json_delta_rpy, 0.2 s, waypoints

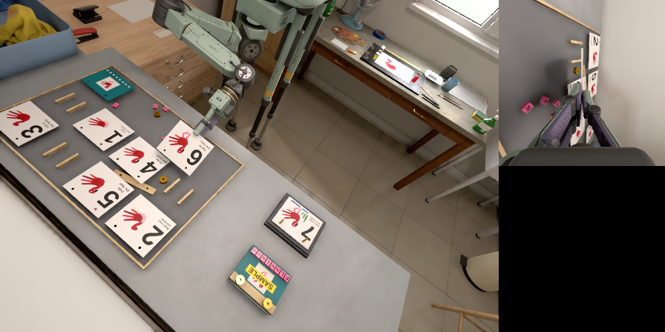R 733 166 912, 86 -2 -51, 51 0 86, 1. Base. Camera 1180 486 1554, -58 -14 -80, -56 79 26

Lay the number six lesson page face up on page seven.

{"arm": {"position": {"x": -12.2, "y": 57.4, "z": 1.3}, "rotation": {"roll": -0.1, "pitch": -0.8, "yaw": 0.0}, "grip": 0.00}}
